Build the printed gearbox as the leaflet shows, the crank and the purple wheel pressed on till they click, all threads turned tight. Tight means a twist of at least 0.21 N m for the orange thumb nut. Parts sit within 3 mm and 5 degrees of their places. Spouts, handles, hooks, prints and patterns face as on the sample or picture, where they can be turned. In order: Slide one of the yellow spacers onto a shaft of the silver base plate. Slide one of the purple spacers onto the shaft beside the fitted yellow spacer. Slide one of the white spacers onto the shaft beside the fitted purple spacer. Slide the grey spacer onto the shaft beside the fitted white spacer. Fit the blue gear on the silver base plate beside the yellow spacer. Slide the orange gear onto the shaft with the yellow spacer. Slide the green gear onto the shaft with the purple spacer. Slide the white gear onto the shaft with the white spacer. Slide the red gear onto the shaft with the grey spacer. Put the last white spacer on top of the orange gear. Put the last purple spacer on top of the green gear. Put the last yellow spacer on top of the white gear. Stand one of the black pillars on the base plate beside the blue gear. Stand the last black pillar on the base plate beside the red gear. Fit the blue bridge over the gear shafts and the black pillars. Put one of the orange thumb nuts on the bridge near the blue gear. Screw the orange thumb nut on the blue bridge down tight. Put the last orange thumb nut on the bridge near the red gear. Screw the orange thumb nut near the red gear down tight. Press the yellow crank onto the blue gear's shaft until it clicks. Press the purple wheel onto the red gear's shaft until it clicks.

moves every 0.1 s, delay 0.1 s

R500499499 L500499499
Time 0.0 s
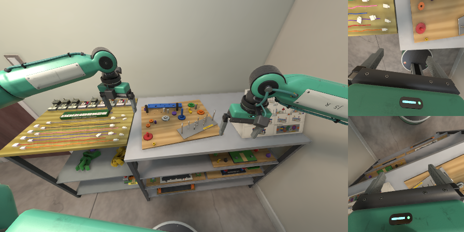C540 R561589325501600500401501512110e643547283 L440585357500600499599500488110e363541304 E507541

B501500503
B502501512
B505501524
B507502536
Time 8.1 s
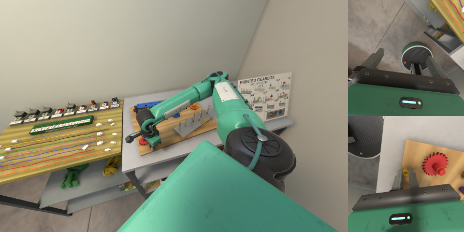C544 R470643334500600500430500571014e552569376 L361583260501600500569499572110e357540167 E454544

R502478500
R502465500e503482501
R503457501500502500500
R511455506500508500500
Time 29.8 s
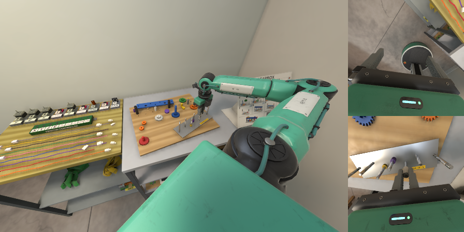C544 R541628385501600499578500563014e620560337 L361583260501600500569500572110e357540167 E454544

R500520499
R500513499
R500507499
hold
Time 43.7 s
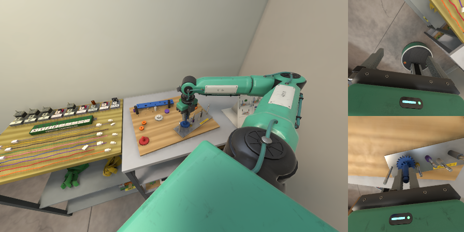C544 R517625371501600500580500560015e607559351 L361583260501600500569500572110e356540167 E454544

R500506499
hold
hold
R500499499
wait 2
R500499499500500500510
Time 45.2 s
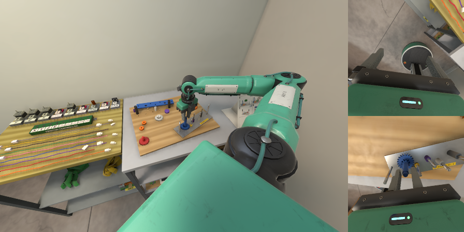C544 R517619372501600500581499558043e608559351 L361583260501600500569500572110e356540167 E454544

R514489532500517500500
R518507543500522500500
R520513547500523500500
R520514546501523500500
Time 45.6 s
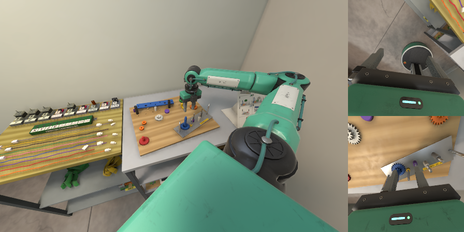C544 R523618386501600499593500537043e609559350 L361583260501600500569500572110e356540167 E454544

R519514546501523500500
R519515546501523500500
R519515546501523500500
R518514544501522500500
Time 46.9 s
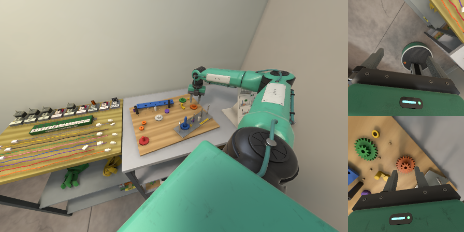C544 R538632422501600500597499477043e602560356 L361583260501600500569500572110e357540167 E454544

R499517498
R500520499
R500516499
R500508499
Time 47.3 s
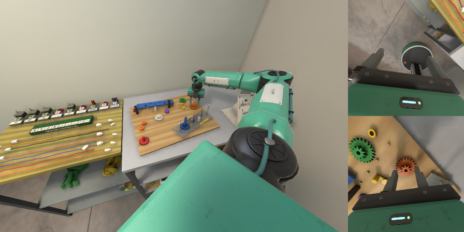C544 R538638422501600500597499477043e601560357 L361583260501600500569500572110e357540167 E454544

R500502499
hold
hold
R500498499500500500460
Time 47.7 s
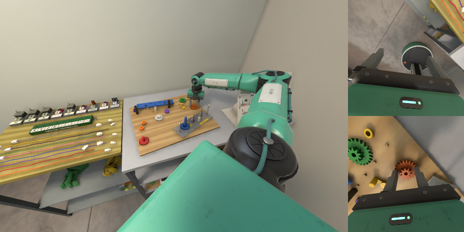C544 R538641422501600500597499477043e600560357 L361583260501600500569500572110e357540167 E454544

R500498499500500500460
R500498499500500500460
hold
hold
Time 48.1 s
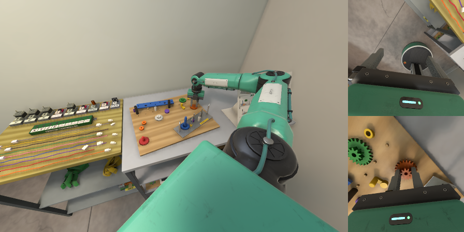C544 R538641422501600500597499477027e600560357 L361583260501600500569500572110e357540167 E454544

hold
R500488498
R500475497500499500500
R499462490500493500500
R496456480500486500500
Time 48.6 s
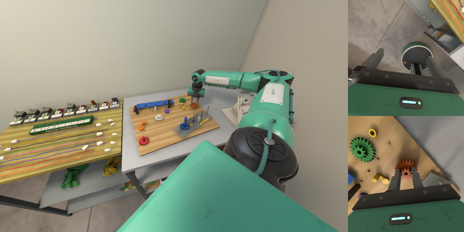C544 R538634421501600500598499479027e601560356 L361583260501600500569500572110e357540167 E454544

R493461466500475500500
R491471455500466500500
R490480448500460499500
R489484446500458500500
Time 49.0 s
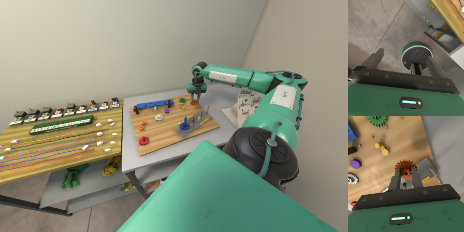C544 R534620406501600500598499518027e608559351 L361583260501600500569500572110e357540167 E454544

R488486445499458500500
R488486446499459500500
R489487449499461500500
R490489454499465500500
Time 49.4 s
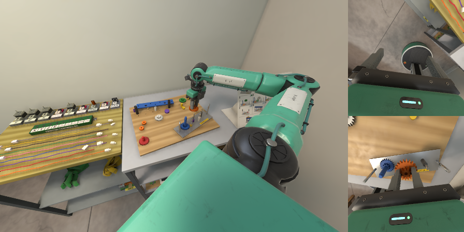C544 R529613382501600501565499576027e614559344 L361583260501600500569500572110e356540167 E454544

R493498468499476500500
R497506483499487500500
R499507493
hold
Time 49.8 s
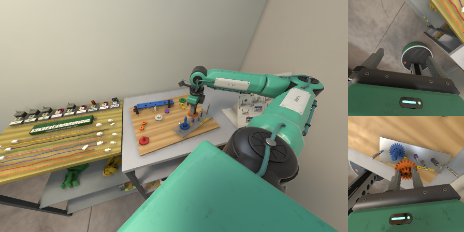C544 R527614373501600500546500589027e615559344 L361583260501600500569500572110e357540168 E454544

hold
hold
R500506499
R500513499
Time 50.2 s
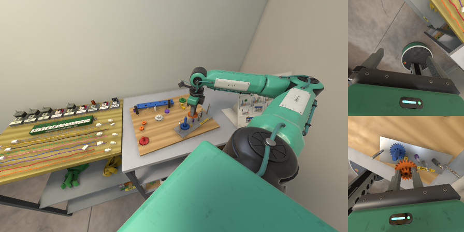C544 R527614373501600500546500589027e615559343 L361583260501600500569500572110e356540167 E454544

R500514499
R501511499
R501512499
R500516499
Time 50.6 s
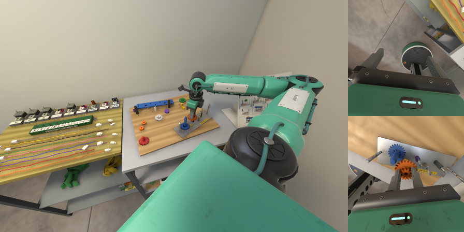C544 R527621373501600500546500589027e615559344 L361583260501600500569500572110e356540167 E454544

R500522499
R500525499
R500522499
R500515499
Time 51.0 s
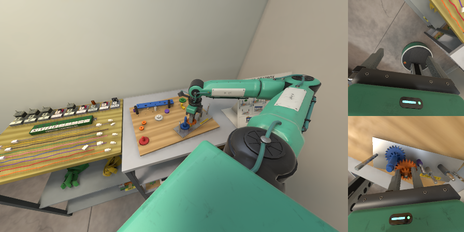C544 R527630373501600500546500589027e614559344 L361583260501600500569500572110e356540167 E454544

R500511499
R500509499
R500505499
R500502499
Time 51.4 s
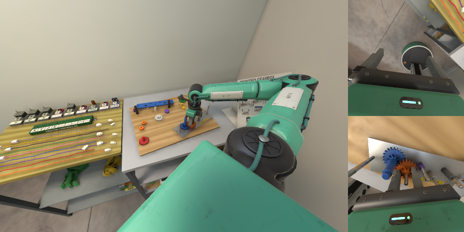C544 R527635373501600500546500589027e613559345 L361583260501600500569500572110e356540167 E454544

hold
hold
hold
R500499499500500500510
hold
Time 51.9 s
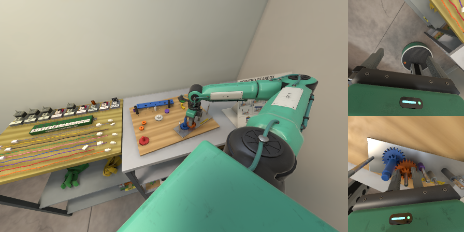C544 R527636373501600500546500589027e613559346 L361583260501600500569500572110e356540167 E454544

hold
hold
R501493499
R501484499
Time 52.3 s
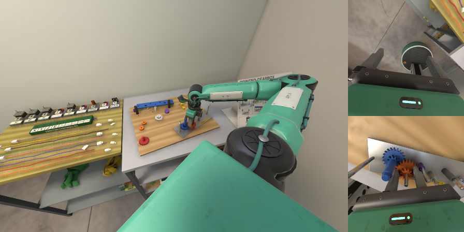C544 R527635373501600500546500589037e613559345 L361583260501600500569500572110e357540167 E454544

R500472499e503503497 Le500499501
R500461499
R500459508500499500506
R498467522500498500500
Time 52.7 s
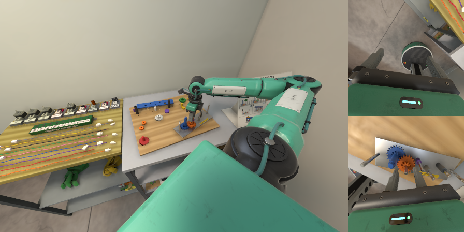C544 R527622374501600500546500589039e614560344 L361583260501600500569500572110e357540167 E454544

R495482536500497500500
R494498544500496500500
R494508548500496500500
R494510549501496500500
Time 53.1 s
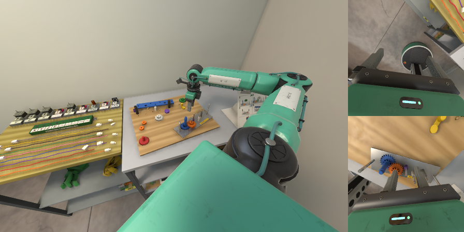C544 R524618392501600499541501591043e608559351 L361583260501600500569500572110e357540167 E454544

R493510548501496500500
R493511548501497500500e474499521
R493511549501497500500e471498522
R494511549501496500500e469498521 Le499503502
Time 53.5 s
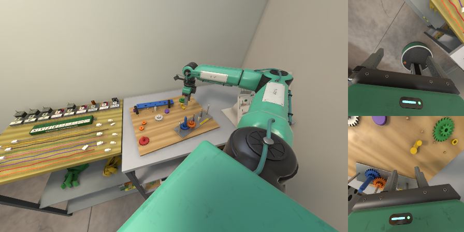C544 R522623411501600499537500593043e600560357 L361584260501600500569500572110e357540167 E454544

R494511549501496500500
R494510549501496500500
R494511546501496500500
R494512541501497500500
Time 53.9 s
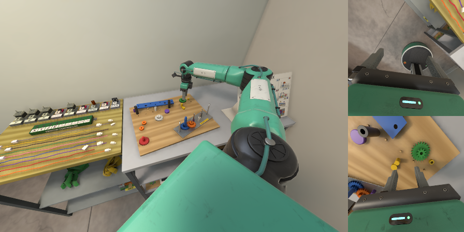C544 R519627431501600499531501595043e587559365 L361584260501600500569500572110e357540167 E454544

R496512530501498500500
R498511516
R500509505
hold
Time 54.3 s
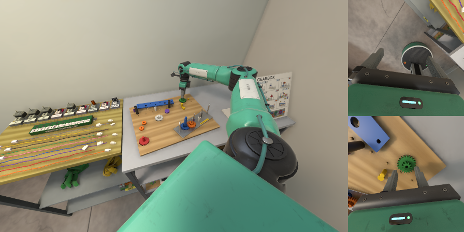C544 R518632442501600499529501596043e576561370 L361584260501600500569500572110e357540167 E454544

R501500499
hold
hold
R500508499
R501516499
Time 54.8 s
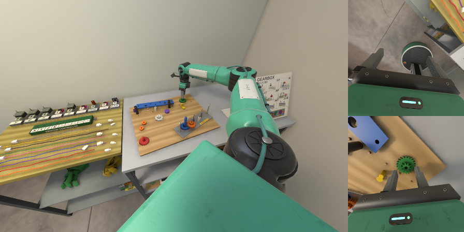C544 R518633442501600500529500596043e575562371 L361584260501600500569500572110e357540167 E454544

R501518499
R500514499
R500508498
R500502498
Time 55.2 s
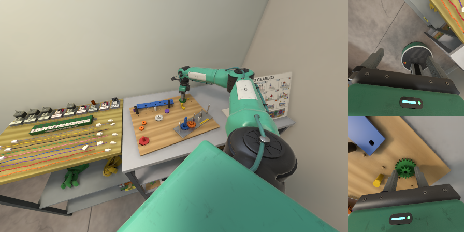C544 R518640443501600500529500596043e574564371 L361584260501600500569500572110e357540167 E454544

hold
R500498499500500500460
R500498499500500500460
R500498499501500500460
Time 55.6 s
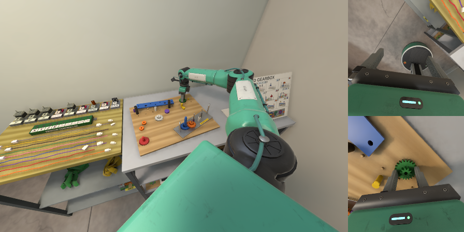C544 R518641442501600500529500596042e574564371 L361584260501600500569500572110e357540167 E454544

R500499499501500500490
R500499499500500500490
R500499499500500500490
hold
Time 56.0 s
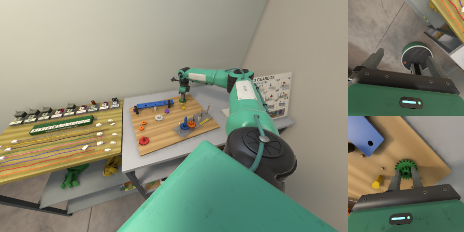C544 R518641443501600500529500596027e574564371 L361584260501600500569500572110e357540167 E454544

hold
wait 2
R500488498
R501477495500501500500
R504470482500505500500
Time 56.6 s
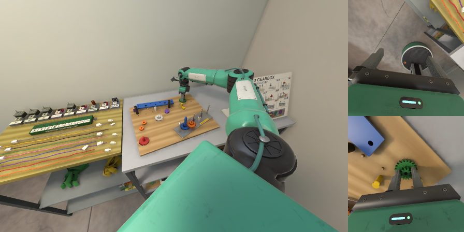C544 R518640442501600500529500596027e574564371 L361584260501600500569500572110e357540167 E454544

R508469468500510500500
R510473457500513500500
R512479450499515500500
R512482448499516500500
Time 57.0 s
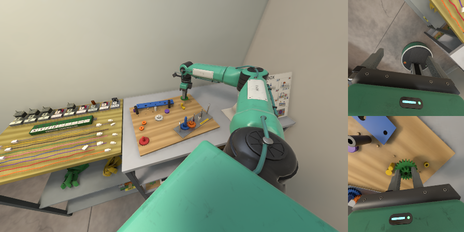C544 R520628431501600501540499592027e586560366 L361584260501600500569500572110e357540167 E454544

R512483448499516500500
R511483448499516500500
R511483448499516500500
R512482447500516500500
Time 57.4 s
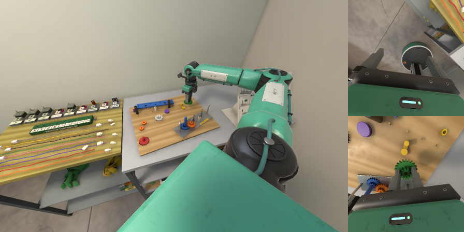C544 R525621410501600500560499580027e601559356 L361584260501600500569500572110e356540167 E454544

R512484448500516500500
R511489452499515500500
R509495458499513500500e516504483 Le500499502
R506504473499508499500
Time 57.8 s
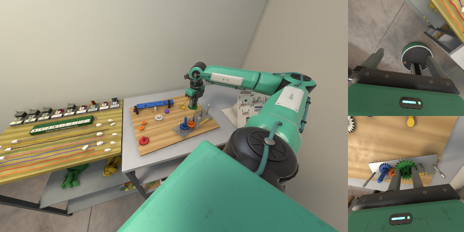C544 R530615390500600501577499564027e612559346 L361584260501600500569500572110e356540167 E454544

R503509488
R501508497499501500500
hold
hold
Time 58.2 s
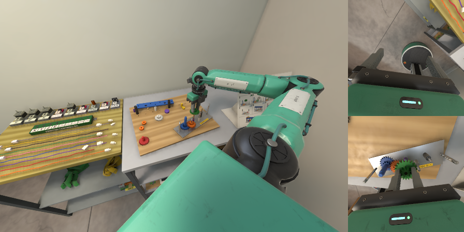C544 R531617383501600500581499558027e615560343 L361583260501600500569500572110e356540167 E454544

hold
R500503498
R500508498
R500511498
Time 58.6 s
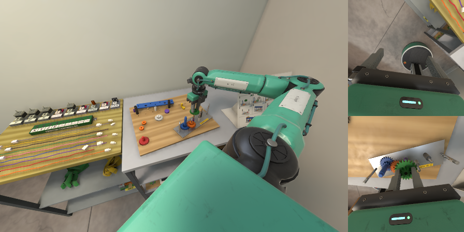C544 R531618383501600500581499558027e615560343 L361583260501600500569500572110e356540167 E454544

R501512499
R500518499
R500522499
R500519499
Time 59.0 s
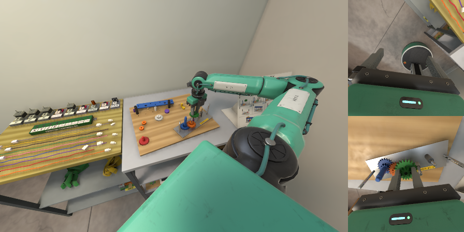C544 R531624382501600500581499558027e615560343 L361583260501600500569500572110e356540167 E454544

R500513499
R500509499
R500508499
R500505499
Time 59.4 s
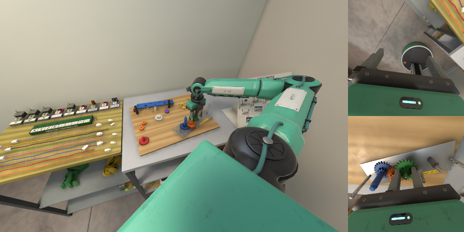C544 R531631382501600500581499558027e614559344 L361583260501600500569500572110e356540167 E454544

R500502499
hold
hold
R500499499500500500510
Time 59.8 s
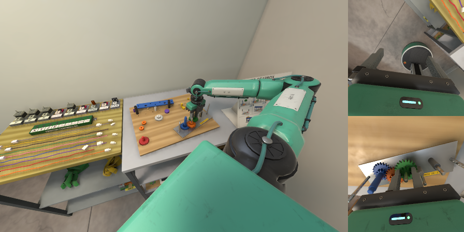C544 R531633382501600500581499558027e614559344 L361583260501600500569500572110e356540167 E454544

hold
hold
hold
R501497499
R501488499
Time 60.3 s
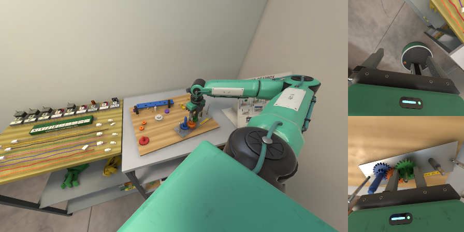C544 R531633382501600500581499558037e614559344 L361583260501600500569500572110e357540167 E454544

R499477499500500500506
R495465499500501500500
R488461501500502500500
R471476504500505500500
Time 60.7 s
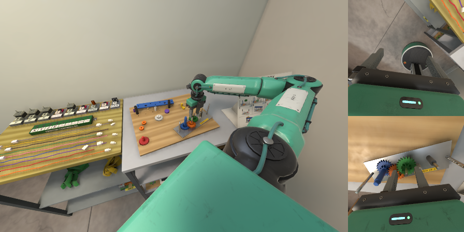C544 R530622382501600500582499557043e614559345 L361583260501600500569500572110e356540167 E454544

R456497507500508500500
R448509508500509499500
R447511509500509500500e453497536 Le500499501
R448511508500509500500
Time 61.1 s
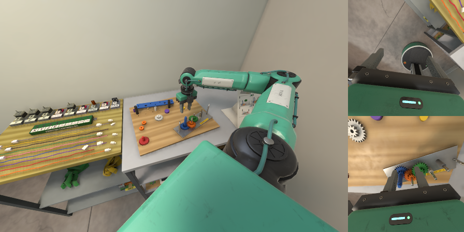C544 R511621386502600499588499548043e597559359 L361583260501600500569500572110e357540167 E454544

R449510508501509501500
R449511507501509501500
R449511508500509500500
R452511508500508500500
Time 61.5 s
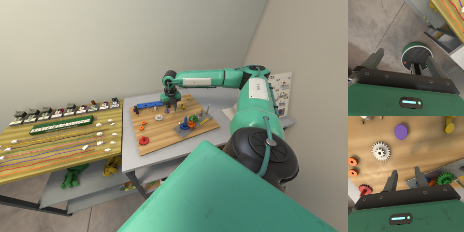C544 R492625389501600500593499537043e582559368 L361583260501600500569500572110e357540167 E454544

R458511506500507501500
R474511503501504501500
R489511501501502500500
R498507500
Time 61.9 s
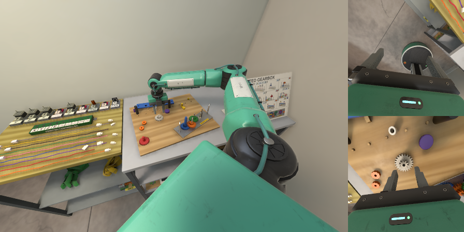C544 R475631392501600500596499528043e566561374 L361584260501600500569500572110e357540167 E454544

hold
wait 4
R501499500
hold
hold
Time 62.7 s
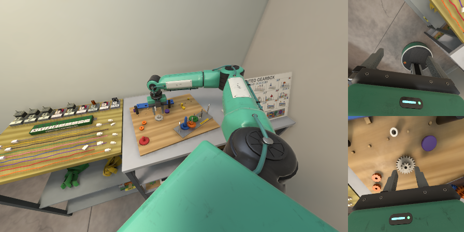C544 R474633392501600500596499527043e564561374 L361583260501600500569500572110e357540167 E454544

R501499499
hold
R501500499
R501508499
R500516499
R500518499
R500515499e496501501
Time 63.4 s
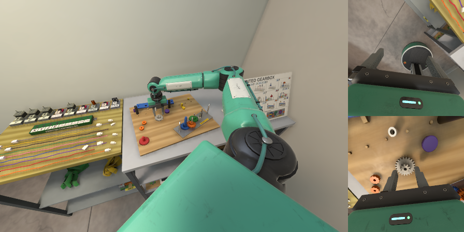C544 R474637392501600500596499528043e563563374 L361583260501600500569500572110e357540167 E454544

R501508499e496499501
R500502499500500501500
hold
R501499499500500500460
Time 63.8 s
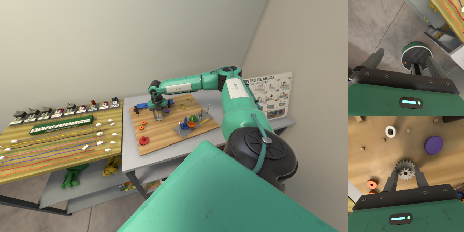C544 R474641392501600500596499527043e563563374 L361583260501600500569500572110e357540167 E454544

R501499499500500500460
R500499499500500500460
R500499499500500500490
R500499499500500500490
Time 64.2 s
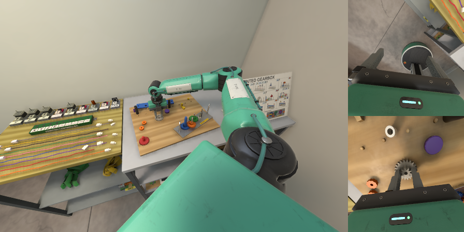C544 R474641392501600500596499527027e563563374 L361583260501600500569500572110e357540167 E454544

R501499499500500500490
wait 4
R501489499
R504478499
R515471498500499500500
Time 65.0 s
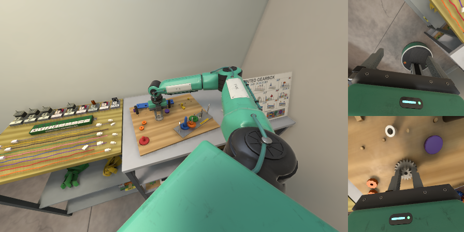C544 R475639392501600500596499527027e563563374 L361583260501600500569500572110e357540167 E454544

R529470496500497500500
R541475494500497500500
R548480494500496500500
R550483494500496500500
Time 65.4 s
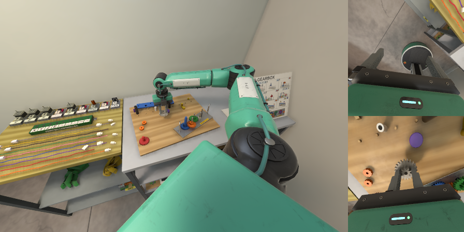C544 R485628391501600500595499530027e575559371 L361583260501600500569499572110e357540167 E454544

R549483494500496500500
R549483493500496500500
R549483493500496499500
R550483493500496499500
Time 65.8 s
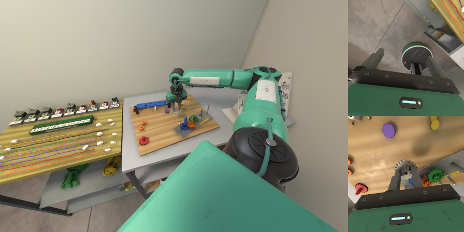C544 R506621389500600500593500536027e595559361 L361583260501600500569500572110e357540167 E454544

R550483493500496500500
R549483493500496500500
R548485494500496499500
R543495494500497499500
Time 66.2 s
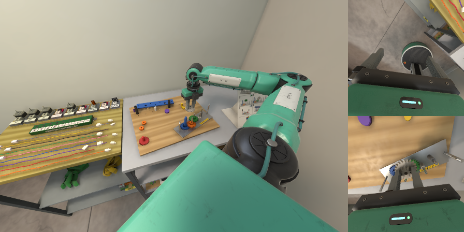C544 R527614386500600500591500541027e612559347 L361583260501600500569500572110e357540167 E454544

R535506495500497500500e520505475 Le500499502
R520512497
R508512498
R501507499
